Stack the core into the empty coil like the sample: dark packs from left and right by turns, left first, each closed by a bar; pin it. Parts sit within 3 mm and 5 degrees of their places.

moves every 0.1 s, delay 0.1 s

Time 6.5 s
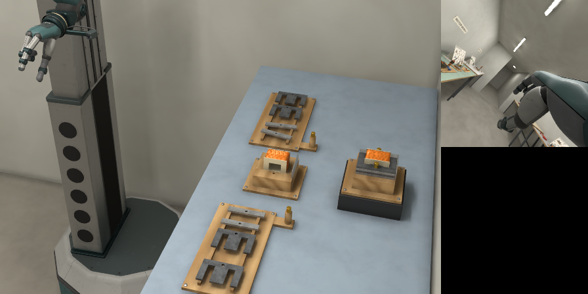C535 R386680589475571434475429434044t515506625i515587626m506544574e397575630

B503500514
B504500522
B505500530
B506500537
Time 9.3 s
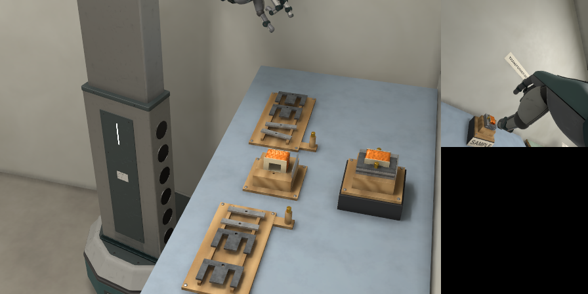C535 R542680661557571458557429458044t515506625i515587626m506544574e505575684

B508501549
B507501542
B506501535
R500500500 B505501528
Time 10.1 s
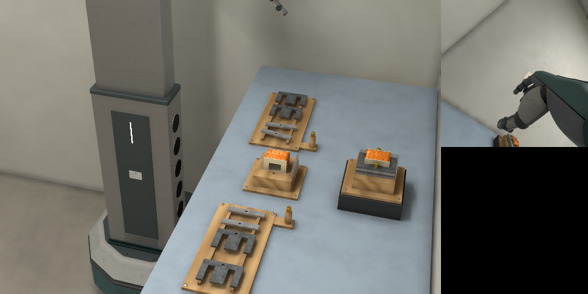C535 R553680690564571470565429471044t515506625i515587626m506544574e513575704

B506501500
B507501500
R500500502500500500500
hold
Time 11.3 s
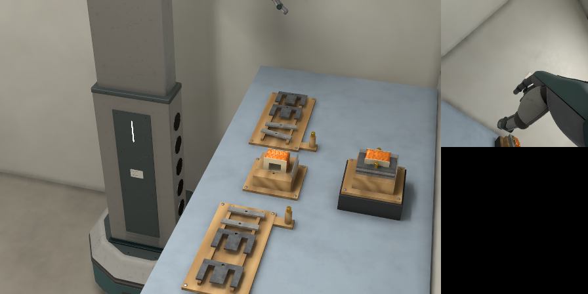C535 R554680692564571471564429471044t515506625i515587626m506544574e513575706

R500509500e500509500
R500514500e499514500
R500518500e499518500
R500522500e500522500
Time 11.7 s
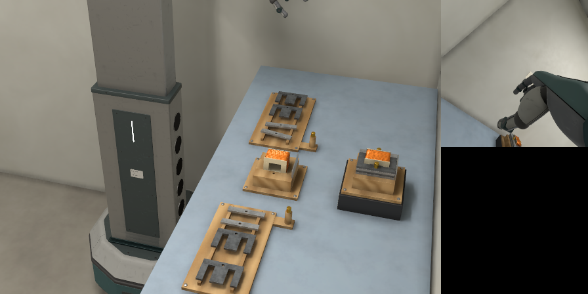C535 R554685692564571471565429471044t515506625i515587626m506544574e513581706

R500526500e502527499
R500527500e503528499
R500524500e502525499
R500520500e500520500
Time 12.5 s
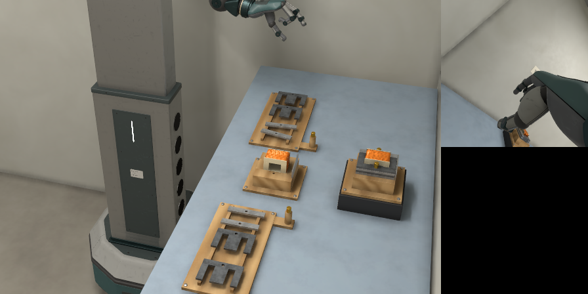C535 R554704692564571471564429471044t515506625i515587626m506544574e514600706

R500523500e500523500
R500523500e500523500
R500523500e500523500
R500523500e500523500
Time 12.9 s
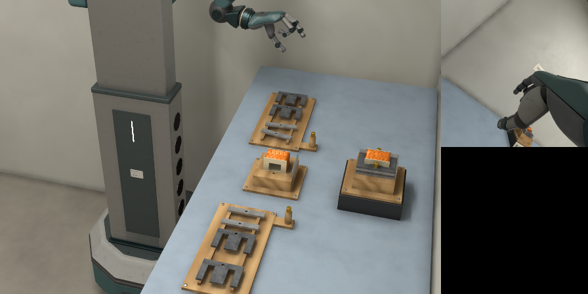C535 R554712692564571471564429471044t515506625i515587626m506544574e514608706

R500522500e500522500
R500522500e500522500
R500521500e500521500
R499521500e500521500
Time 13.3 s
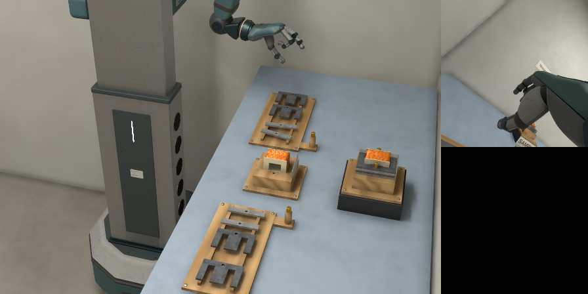C535 R554722692564571471564429471044t515506625i515587626m506544574e514617706

R499520500e500521500
R500519500e499519500
R500520500e499520500
R500522500e500522500
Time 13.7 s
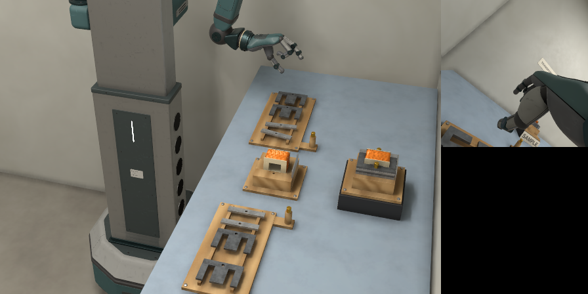C535 R554730692564571471564429471044t515506625i515587626m506544574e514626706

R500521500e500521500
R500517500e498517501
R500512500e497512502
R500507500e498507501
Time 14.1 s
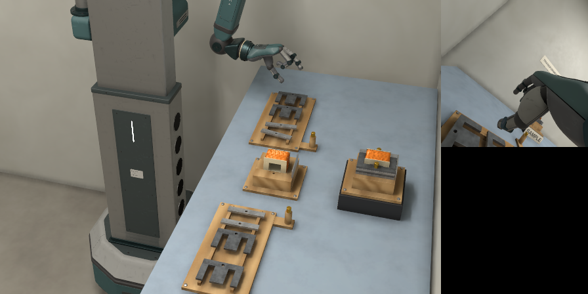C535 R554739692564571471564429471044t515506625i515587626m506544574e514634706

hold
R500501500
hold
hold
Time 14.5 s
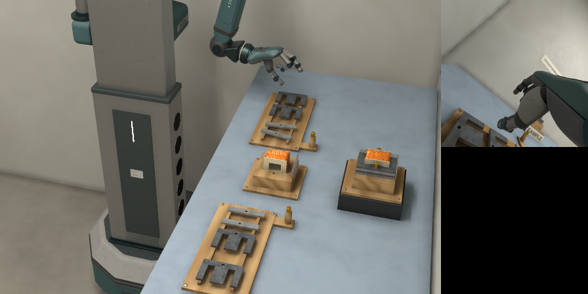C535 R554740692564571471565429471044t515506625i515587626m506544574e513636706

hold
R500507503503499509500
R501514506506498518500
R501517508507497524500
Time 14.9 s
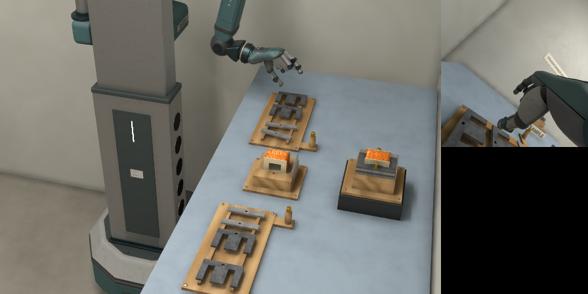C535 R554743692559576473570436470044t515506625i515587626m506544574e513634707

R501519509508497525500
R502519509508496526500
R502519509507496525500
R501517508507496524500
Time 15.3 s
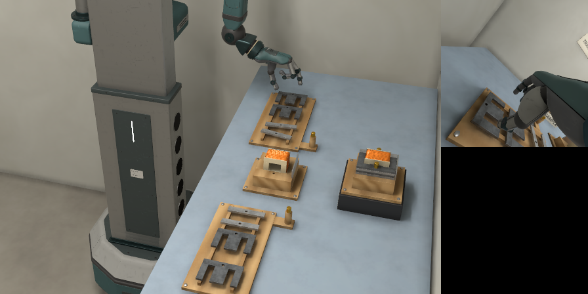C535 R554751696529594485589467468044t515506625i515587626m506544574e507624711

R501516507506497521500
R501512505505498516500
R501507504503499510500
R500504502502499505500
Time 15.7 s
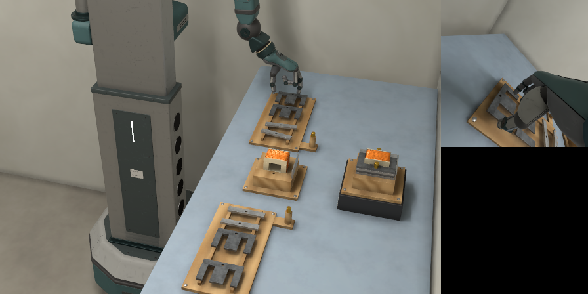C535 R553757699504600494595494470044t515506625i515587626m506544574e505620714

R500502501501499503500
hold
hold
hold
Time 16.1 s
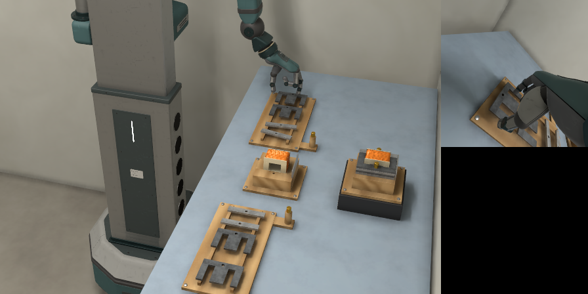C535 R553758700500600495596499471044t515506625i515587626m506544574e505620714

R500507500
R500513501
R500515501
R500512500
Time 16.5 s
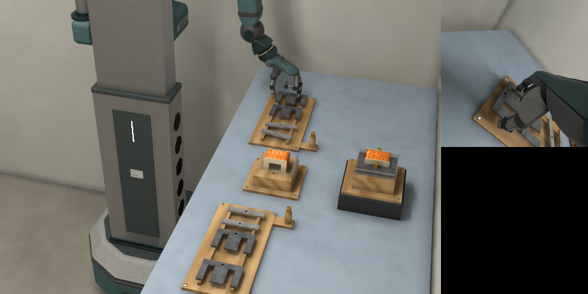C535 R553761700500600495596498471044t515506625i515587626m506544574e507622714

R499507500
hold
hold
Rt500503500i500501500
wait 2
Rt500502500i500501500
Rt500502500
Ri500501500
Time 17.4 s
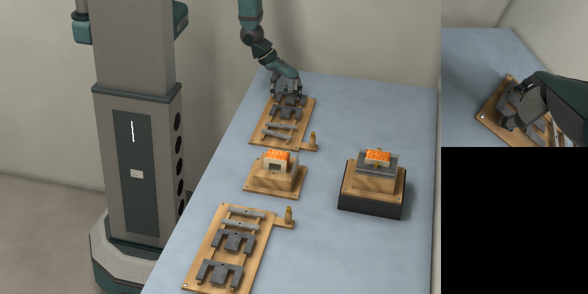C535 R553764700500600495596498471042t515510625i515589626m506544574e509625713

Rt500502500i500501500
hold
Ri500501500
Rt500502500i500501500
hold
Ri500501500
Ri500496500
Rt500509499i500489500m500500497
Rt501516498i501482500
Rt501516498m500500497
Rt501518497i501482499m500500497
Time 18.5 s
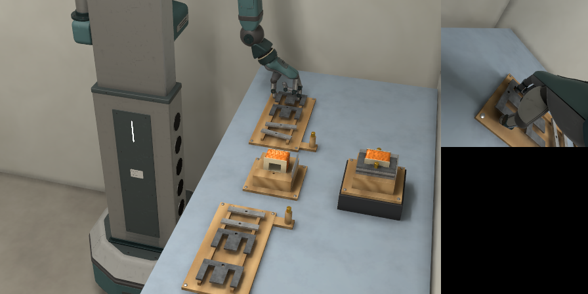C535 R553764700500600495596498471037t516514625i515587626m506544570e509625713

Rm500500497
Rm500500497
Rm500500497
hold
R500498500m500500497
R502490501
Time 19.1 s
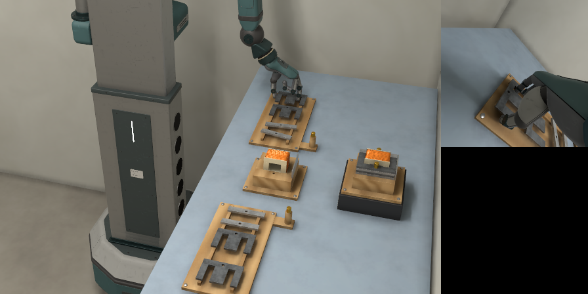C535 R553764700500600495596498471037t515514624i515587626m506544566e509625713

R506480504501500499500m500500497
R516472512503500499500
R525469518504500499500
R527472519504500499500m500501499
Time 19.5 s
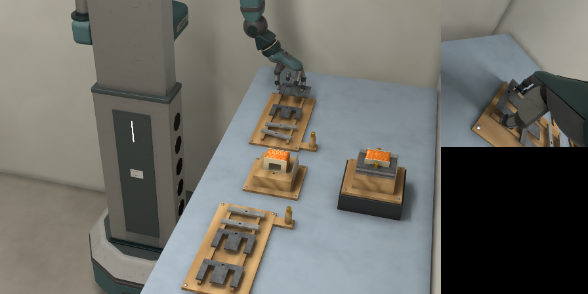C535 R559754704501600498596498471037t515514624i515587626m506544563e504618718

R521479515503500499500
R511488509
hold
hold
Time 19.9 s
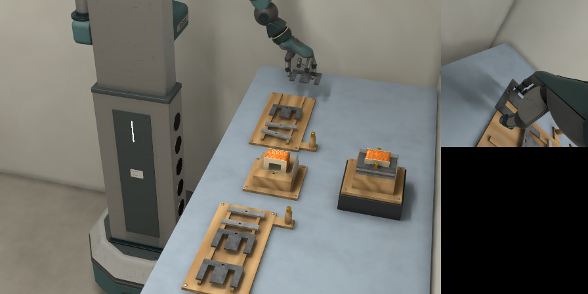C535 R565748708502600501596498471037t515514624i515587626m506545563e502615721

hold
hold
B494500500
B485500500
B473500500
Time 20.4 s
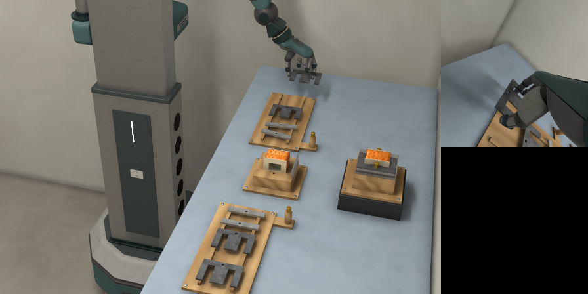C535 R565748708502600501596498471037t515514624i515587626m506545563e502615721

B462500501
R500499499 B453500501
B445500501
B439500501
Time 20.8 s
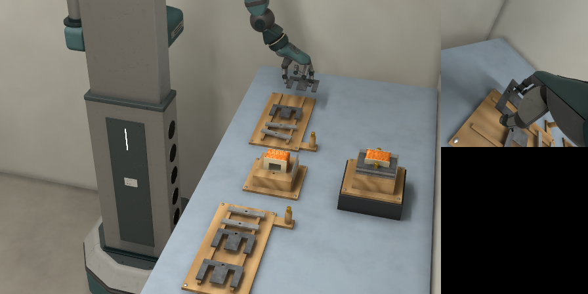C535 R560748691502600501596498471037t515514624i515587626m506545563e496615701

B434500501
B431500500
B430500500
B431500500
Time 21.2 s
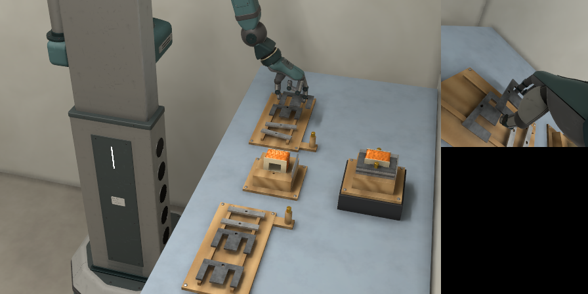C535 R551748664502600501596498471037t515514624i515587626m506545563e487615674

B434500500
B439500500
B445500500
B453500500
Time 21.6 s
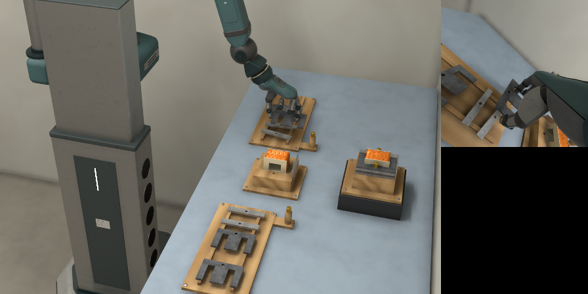C535 R543748639502600501596498471037t515514624i515587626m506545563e480615649

B462500500
B473500500
B485500500
hold
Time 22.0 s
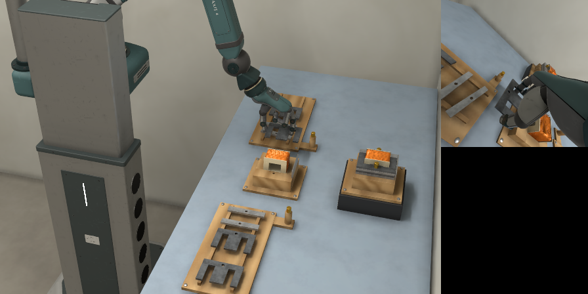C535 R538748625502600502596498471037t515514624i515587626m506545563e476615638

hold
hold
hold
hold
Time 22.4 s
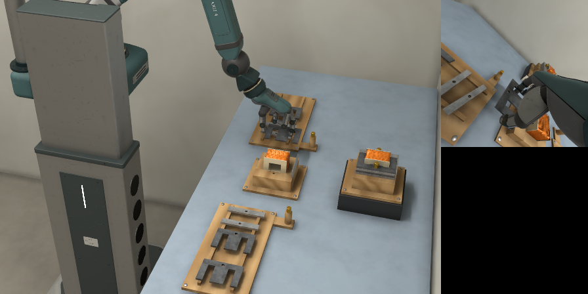C535 R538748625502600501596498471037t515514624i515587626m506545563e476615638

hold
hold
R500507493499500500500
R499513487498500500500
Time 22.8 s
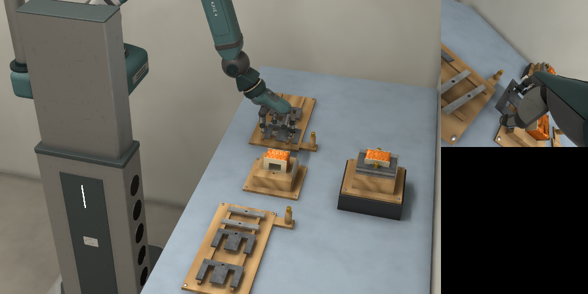C535 R538749624502600501596498471037t515514624i515587626m506545563e476616637

R499515486498500501500
R500512489498500500500
R500508492
R499505495499500500500
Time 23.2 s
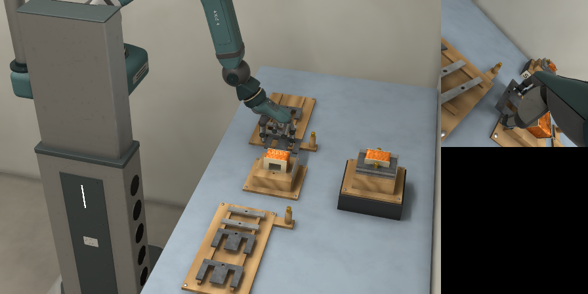C535 R538754620501600499596498471037t515514624i515587626m506545563e479619635

R500502497
R500500498
hold
hold
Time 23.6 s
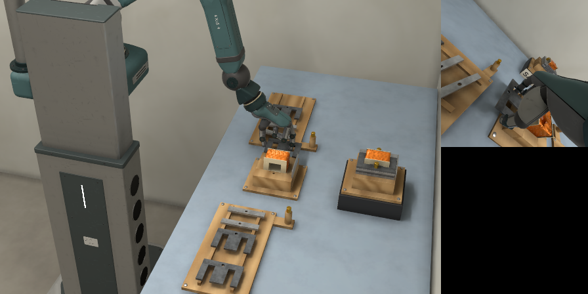C535 R538756618501600498596498471037t515514624i515587626m506545563e480621633

hold
R498499496499500500500
R496499493
R496499491499501500500
R496499490499500500500t500517498
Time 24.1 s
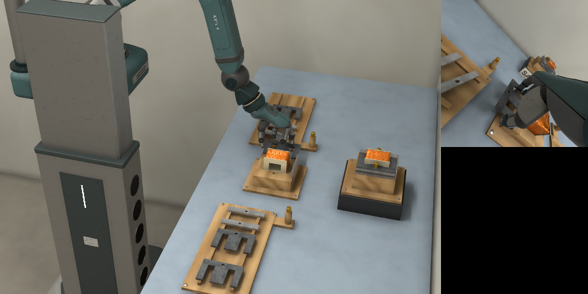C535 R537756616501600497596498471037t515514624i515587626m506545563e480621633

R497500489498500500500
R497500489498500501500
R497500491
R498500493499500500500
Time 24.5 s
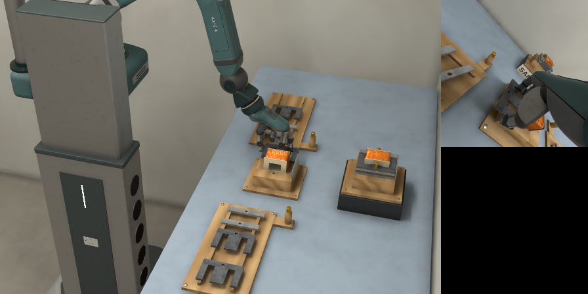C535 R536756612500600495595498470037t515513624i515587626m506545563e479621631

R498500495
R499500497499500500500
hold
hold
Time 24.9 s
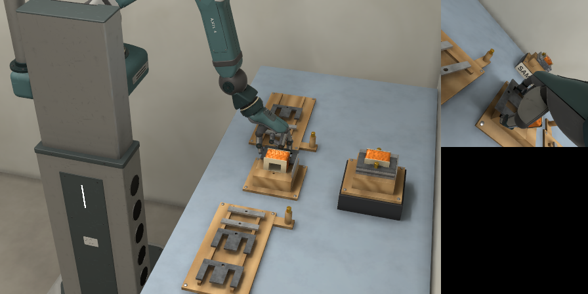C535 R535756610500600494596498470037t515513624i515587626m506545563e479621630

R499500499t500513498i501487499
Rt500505500i500496500
R499500500t500499500i500501500
R499499501t500498500i500502500
R500492502500500499500
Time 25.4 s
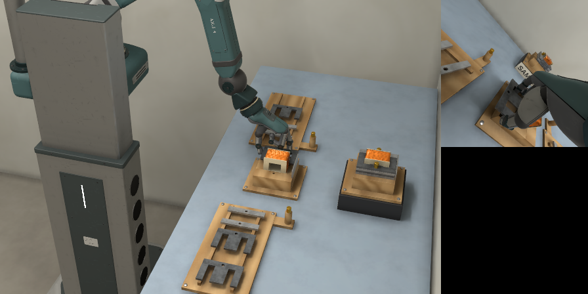C535 R535756610500600493595498470039t514512624i515588626m506545563e479621629

R502485503499499496500
R507483508496499487500t500495500i500499500m500499503
R513486513495499476500i500497500m500499506
R516489515494499470500t501496500m500500507
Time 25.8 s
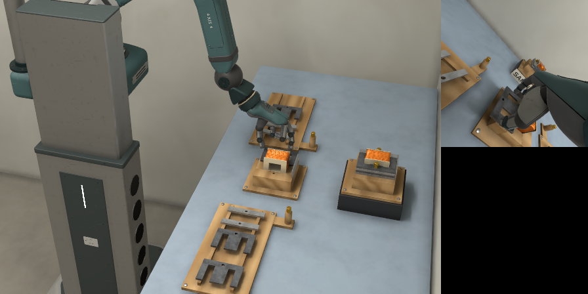C535 R537750612512599490595485472042t514509624i515589626m506544564e477618631

R516491515494499468500i500499500m500500506
R516495513494499468500m500500506
R515501509495499469500
R510507501496500477500
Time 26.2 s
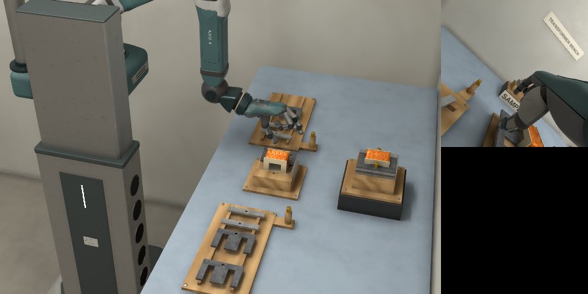C535 R546746617553583482579444476043t515507624i515587626m506544572e485628632

R505509494497501486500m500500501
R500506489498502493500
R498503488499503497500
R497501488
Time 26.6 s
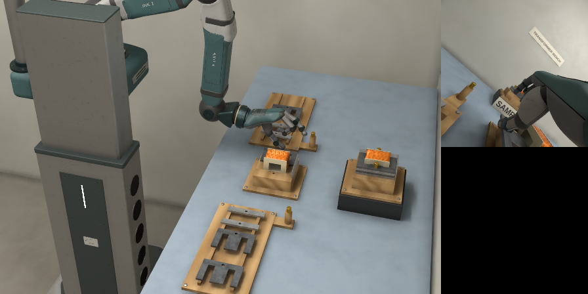C535 R548749613567571477567429477043t516507624i515587626m506544574e493643628

R496500488500503500500t499499500
R496500487500503500500
R496500488500503500500t498498500
R497500489
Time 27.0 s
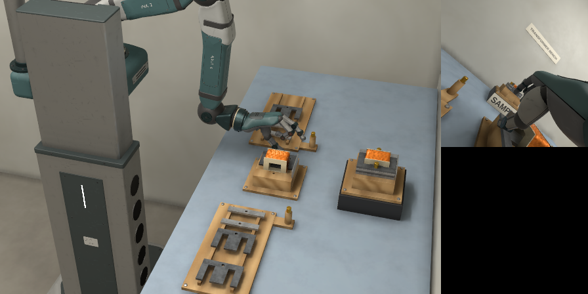C535 R546749608566571475566429474043t517507624i515587626m506544574e491643626

R497500490500502500500t497498500
R498500493
R499501496500501500500
R499501498
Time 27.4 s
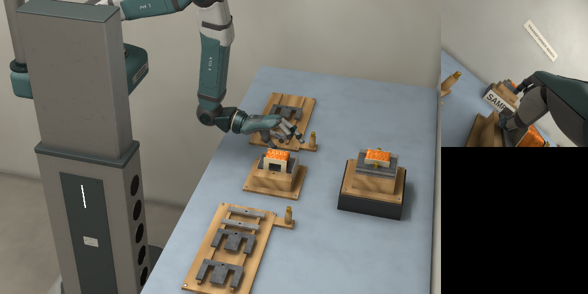C535 R545749605565571473565429473043t516507625i515587626m506544574e491643624

hold
Rt497497499
R500500500
R500499501t496496499
R500491505499499500500
R500481510499498500500
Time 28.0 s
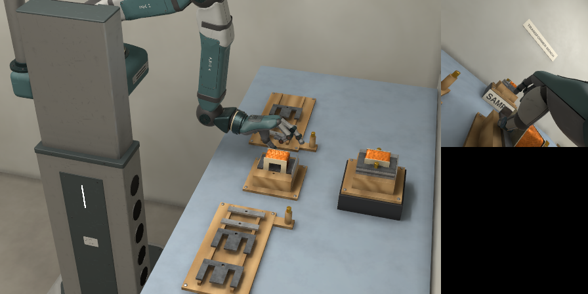C535 R545748605565571473565429473044t516506624i515587626m506544574e490642624

R498468516498497501500
R496462523497495503500t501507501i500495500
R499472538492490506500t502514501i500489500
R504489552488486509500i500489500
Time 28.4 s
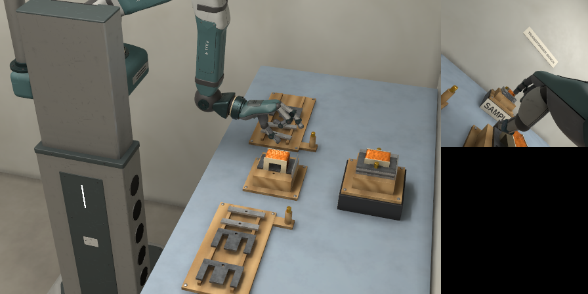C535 R544737611565571474568430477044t513505624i515586626m506544574e486631629

R507500560485483510500t501510500i500489500
R508503563484481509500t501508500i500494500
R507504563483481508500t501508500i500494500
R507504564483480508500t500499500i500497500
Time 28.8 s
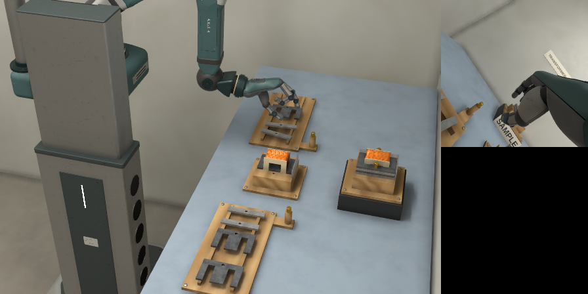C535 R547735634561575474578438508024t515519625i515573626m506544574e485624643

R508505565483480507500t501505498i501490498m500500499
R507505565483479506500t500503499i500496499m500500501
R507505565483479505500t501511498i501491498m500500498
R507504565483479504500t500499500i500501500m500500501
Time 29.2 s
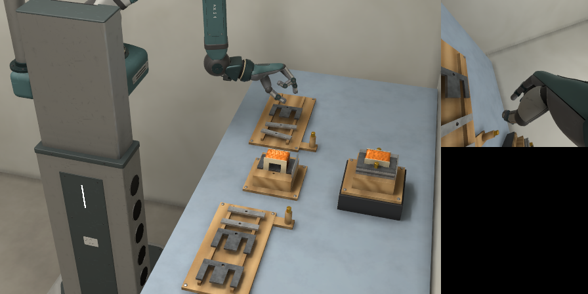C535 R550737659561574472577453544015t516525624i516566625m506543573e484622657

R506505565483479503500t500505499i500494499m500500499
R505505565483479503500t499496501i499505501m500500501
R505505565483479502500m500500501
R505504564483480501500
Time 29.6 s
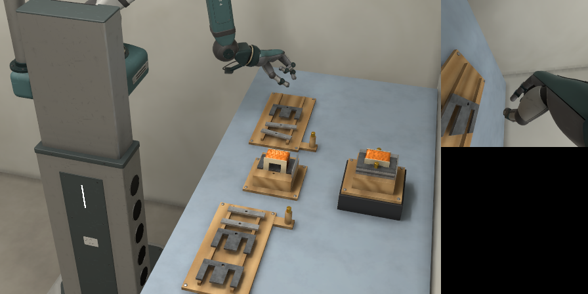C535 R554739688566570472559475577011t515528623i516564624m506543573e481622673

R505505562484481500500
R504504557485482500500
R503504546488486500500
R501502533492490499500
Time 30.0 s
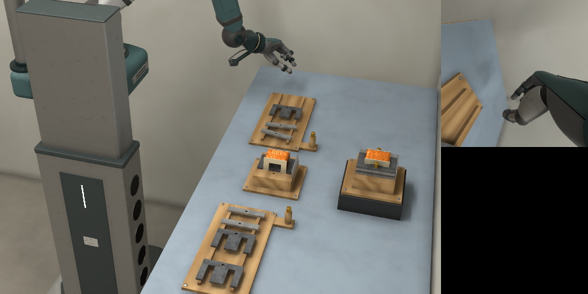C535 R557741712572564475536495593016t515525624i515568625m506543574e480624683

R500501518
R500500507499498500500
hold
hold
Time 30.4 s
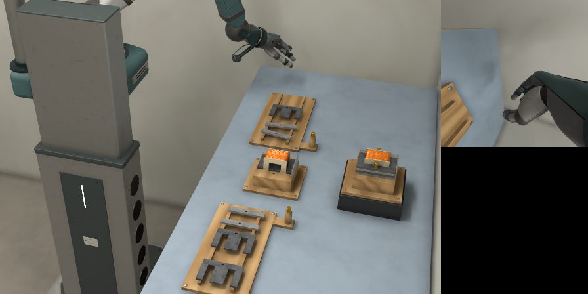C535 R558741718574563477530500595016t515525624i515568625m506543574e479625685

hold
hold
B499500500
B494500500
B487500500
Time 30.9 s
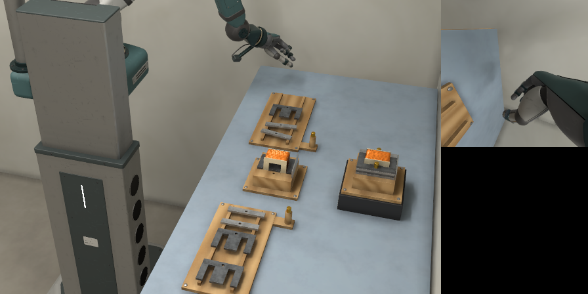C535 R558741718574563477530500596016t515525624i515568625m506543574e479625685

B479500500
B472500500
B466500500
B460500500
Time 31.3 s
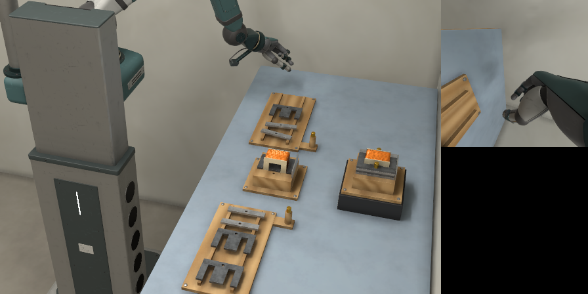C535 R554741707574563477530500595016t515525624i515568625m506543574e476625674

B454500500
B448500500
B443500500
B439500500
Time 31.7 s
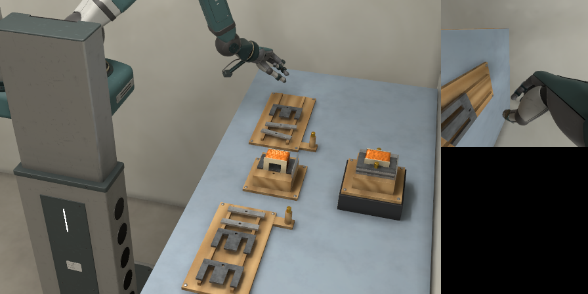C535 R548741687574563477530500595016t515525624i515568625m506543574e469625654

B434500500
B431500500
B429500500
B427500500
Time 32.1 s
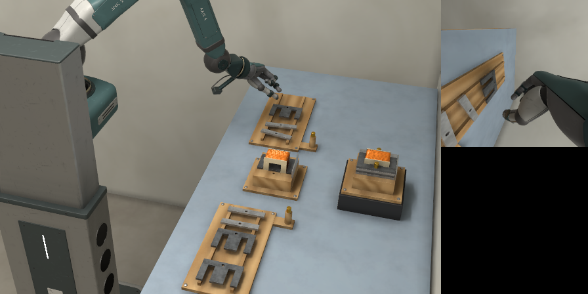C535 R540741663574563477530500595016t515525624i515568625m506543574e463625634

B425500500
B424500500
B424500500
B425500500
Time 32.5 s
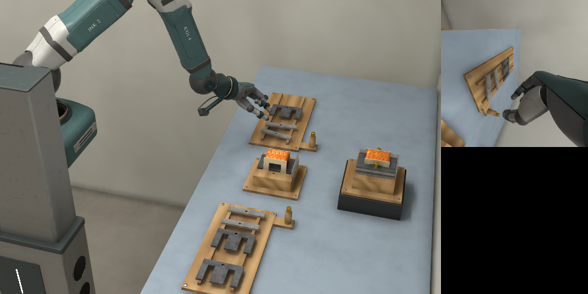C535 R531741634574563477530500595016t515525624i515568625m506543574e454625604

B426500500
B428500500
B430500500
B434500500
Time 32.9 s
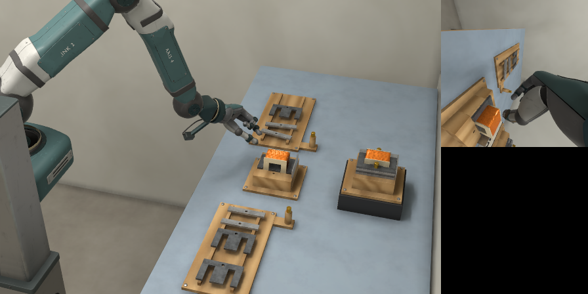C535 R521741604574563477530500595016t515525624i515568625m506543574e444625575

B438500500
B443500500
B447500500
B453500500
